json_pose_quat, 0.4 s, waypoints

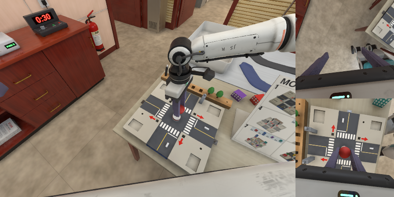R 401 -179 901, -13 -16 -98, -75 66 0, 40. L 341 334 1163, 0 0 -100, 0 -100 0, 128. Base. Camera 144 -9 1344, 60 -8 -80, -13 -99 0
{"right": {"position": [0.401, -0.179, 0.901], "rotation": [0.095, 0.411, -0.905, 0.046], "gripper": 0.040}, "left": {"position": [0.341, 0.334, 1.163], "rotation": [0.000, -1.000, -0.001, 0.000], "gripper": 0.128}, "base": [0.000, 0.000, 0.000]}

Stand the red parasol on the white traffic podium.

{"right": {"position": [0.403, -0.179, 0.897], "rotation": [0.094, 0.411, -0.906, 0.043], "gripper": 0.030}, "left": {"position": [0.340, 0.333, 1.164]}, "base": [-0.001, 0.000, 0.000]}
